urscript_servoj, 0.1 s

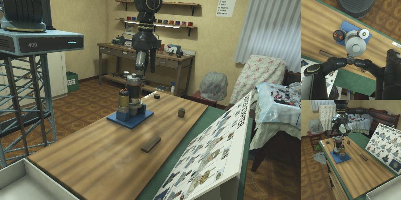R joints 26 36 47 122 -43 40 -55, 590 114 223, 0 0 -100, -26 97 0, 17, tips 0 -22 158, 30 110 169, 0 18 160, -30 108 169. Torso joints 628. Base. Camera 913 -564 426, -35 86 -38, 91 41 10
servoj([0.4533, 0.6325, 0.8203, 2.1249, -0.7446, 0.6955, -0.9612])
rq_move(227)
set_thumb([0.000, -0.022, 0.158])
set_index([0.030, 0.110, 0.169])
set_middle([0.000, 0.018, 0.160])
set_ring([-0.030, 0.108, 0.169])
set_torso([0.628])
set_base([0.000, 0.000, 0.0000])

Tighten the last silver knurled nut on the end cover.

servoj([0.3669, 0.5881, 0.7065, 2.1200, -0.6387, 0.6532, -0.5984])
rq_move(251)
set_thumb([0.000, -0.017, 0.155])
set_index([0.030, 0.107, 0.171])
set_middle([0.000, 0.011, 0.156])
set_ring([-0.030, 0.101, 0.174])
set_base([0.000, 0.000, 0.0002])
